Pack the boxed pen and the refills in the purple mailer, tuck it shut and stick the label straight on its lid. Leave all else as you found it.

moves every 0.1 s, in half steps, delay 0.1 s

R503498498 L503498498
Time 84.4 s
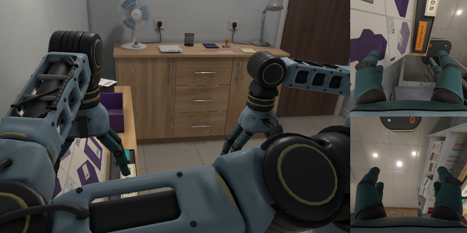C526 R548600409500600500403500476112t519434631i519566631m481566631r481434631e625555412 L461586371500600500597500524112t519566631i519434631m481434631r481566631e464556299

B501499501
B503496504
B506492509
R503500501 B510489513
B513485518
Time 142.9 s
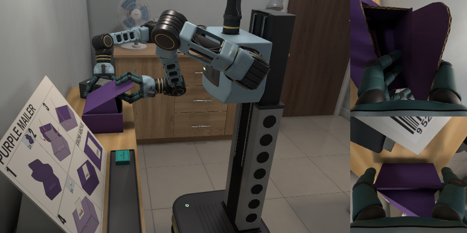C526 R429619548507592462598500518112t519428628i519572628m481576626r481422624e474567628 L449601521402504481496400500028t519525630i519481630m481481630r481526630e496539483

Rm500462510 L503518498511500450500t500504501i500491501m500490501r500503501
L499518498511500441500i500491501r500504501
Rm500461510 L494514497511500439500t500503500r500503501e516476422
Rm500460510 L489508497512500440500r500502501e518480426
Rm500459510 L489504497512500448500e516486438
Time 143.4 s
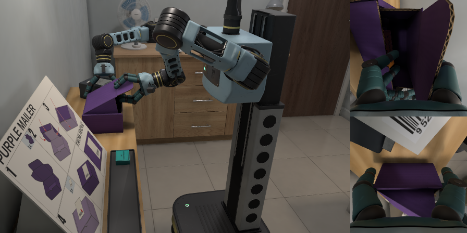C526 R429619548507592462598500518112t519428628i519572628m481576626r481422624e474567628 L449605521411541482460409493041t519530631i519472631m481472631r481530631e499535471

L490500499511502457500
Rm500458510 L497494499509502463500i500501500m500501500r500498500
Rm500457510 L504486500507502464500t500495499i500507499m500506499r500492498
Rm500456510 L517476502510500456500t500492499i500512498m500512498r500487497
L524466502510500448500t500491498i500512497m500512497r500486496
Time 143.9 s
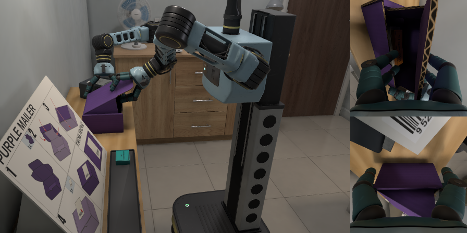C526 R429619548507592462598500519112t519428628i519572628m481576626r481422625e474567628 L449604521426565485436424488034t519527630i519477630m481476630r481527631e501534462

Rm500455510 L528458505512500440500t500494499i500508498m500508498r500490498
Rm500454510 L528452505514500435500i500503500m500503500r500494499
Rm500453510 L522444506513500433500t500499501i500499501m500499501r500497500
L514434504515500432500t500507502i500488503m500488503r500509502
Rm500452510 L496418500514500435500i500488502m500488502
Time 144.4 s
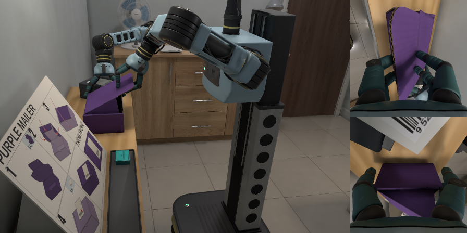C526 R429619548507592462598500519112t519428628i519572628m481576626r481422625e474567628 L454597522455589490413454483022t519522630i519483629m481483629r481519629e503534456

Rm500451510 L479408496514502439500
L477426497510502456500
hold
hold
hold
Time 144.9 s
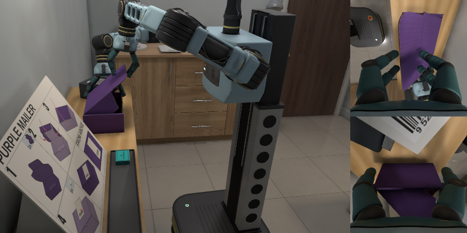C526 R429619548508592462598500519112t519428628i519572628m481575626r481422625e474567628 L451583522486599497403486481040t519528631i519472631m481472631r481528631e501535459

L501498497
hold
L502500499500500504500t500495500i500505500m500505500r500495500
L503508501497500523500
L504516500491500546500t500498500i500502500m500502500r500498500
L507522501487500562500t500495499i500507499m500507499r500492499
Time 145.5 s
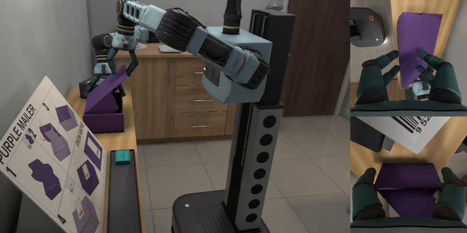C526 R429619548508592462598500519112t519428628i519572628m481575626r481422625e474567628 L451584521477597495405477482032t519524631i519476631m481476631r481524631e502534458

L508522502486500570500t500495500i500504500m500504500r500495500e530462488
L511514503490502563500i500510500m500510500r500495500
L512508505492502555500t500496500i500504500m500504500r500496500
L514502504492502548500t500495500i500504500m500504500r500495500
L513498502492500543500t500495500i500503500m500503500r500495500
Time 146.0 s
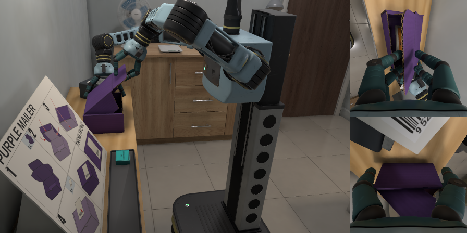C526 R429619548508592462598500519112t519428628i519572628m481575626r481422624e474567628 L452587522442581489421441485019t519519631i519483631m481483631r481518631e507527457

L513498502491500542500t500496499i500507498m500507498r500494498
L513498502492500539500t500496500i500504500m500503500r500496500
L510498501495500528500t500495500i500504500m500504500r500496500
L505498502498500517500m500502501
Lt500495500i500503501m500503501r500496501
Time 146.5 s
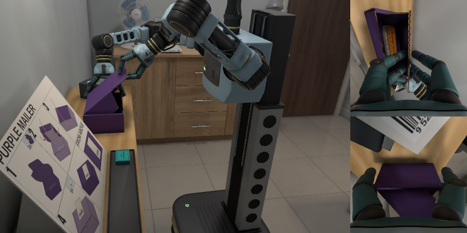C526 R429619548508592462598500519112t519428628i519572628m481575626r481422624e474567628 L453586522424563486438422488007t519512631i519488630m481488630r481512631e509524460

Lt500495500i500504500m500504500r500496500
Lt500495500i500504500m500504500r500496500
Lt500501500i500505500m500505500r500495500
Lt500498499i500501499m500501499r500499499
Lt500492496i500510495m500510495r500490495
Lt500486493i500517490m500517490r500482490
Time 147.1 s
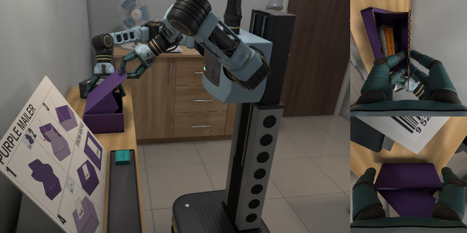C526 R429619548508592462598500519112t519428628i519572628m481575626r481422624e474567628 L453586522423562485440421488000t519507631i519492630m481492630r481507631e509524460

Lt500483491i500522487m500522487r500477487
Lt500485492r500479488
Li500521488m500521488
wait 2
L511512499496500521500
L519526501491500542500
L524538502487500558500e482496586
L522544502486500565500
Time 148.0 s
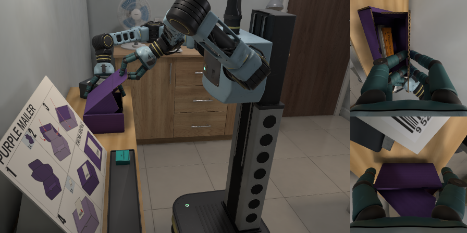C526 R429619548508592462598500519112t519428628i519572628m481575626r481422624e474567627 L455588522414548483453412491000t518506630i519493630m481493630r481506630e507524466

L517544502489500566500
L512544500489500561500
L504540500491500553500
Rm500452509 L495534498492502543500i500520489m500519490
L482524496495502532500
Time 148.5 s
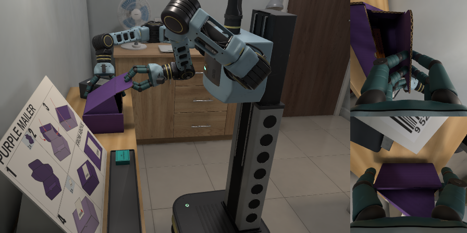C526 R429619548507592462598500518112t519428628i519572628m481575626r481422624e474567627 L458594523403513481487401498000t519507630i519494629m481494629r481507630e502530487

L472514495497500523500
L472508495
Lt500484492m500519489r500478487
hold
hold
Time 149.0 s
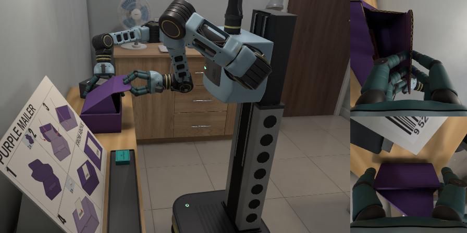C526 R429619549507592462599499516112t519428628i519572628m481573627r481420623e474567627 L456596522402500482500400500000t519507630i519494629m481494629r481507630e501533491

hold
hold
hold
hold
L487504498t500485493m500519490r500479489
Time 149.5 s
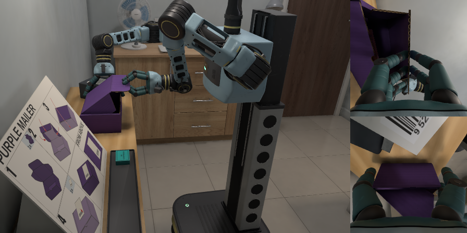C526 R429619549507592462599499516112t519428628i519572628m481573627r481420623e474567627 L455596522402500481500400500000t519507630i519494630m481494629r481507630e501533491

L483508498i500519490m500518491r500480490
L477510497t500486493i500518490m500517491r500481490
Rm500455509 L477512497t500487494m500517491
L479512496501500497500r500482491
L482512496500500496500i500518490
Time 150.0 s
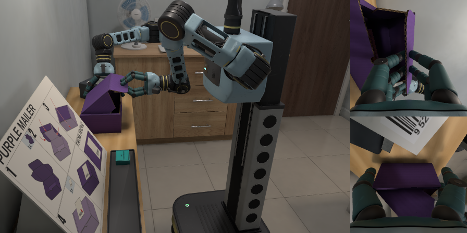C526 R429619549507592462599499516112t519428628i519572628m481573627r481420623e474567627 L453597522402500482501400500000t519507630i519493630m481493630r481507630e500534491

hold
Lt500489495r500483492
hold
L495504498
Li500520489r500484493
